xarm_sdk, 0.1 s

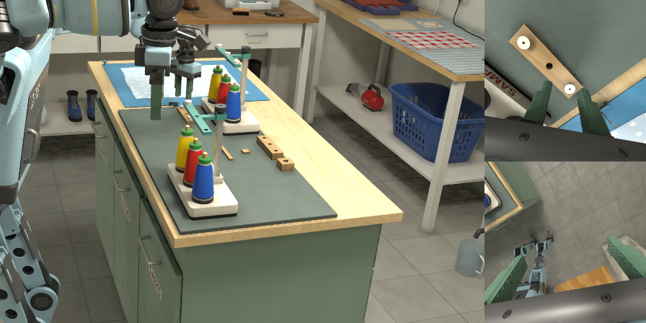R 400 -407 432, 0 0 -100, 0 -100 0, 110. L 460 603 83, -1 0 -100, -77 64 1, 36. Base. Camera 438 -1736 936, 9 90 -42, 99 -7 8
right.set_servo_cartesian([400.2, -407.3, 432.0, 179.9, 0.0, 0.1])
right.set_gripper_position(850)
left.set_servo_cartesian([460.1, 602.8, 82.5, 179.7, -0.3, -129.6])
left.set_gripper_position(281)
base.move(0.0, 0.0, 0.0)

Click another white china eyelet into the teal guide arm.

right.set_servo_cartesian([400.3, -407.5, 431.8, 179.9, 0.1, 0.1])
left.set_servo_cartesian([459.7, 619.8, 70.5, 179.6, 0.0, -129.6])
base.move(0.1, -0.1, 0.0)
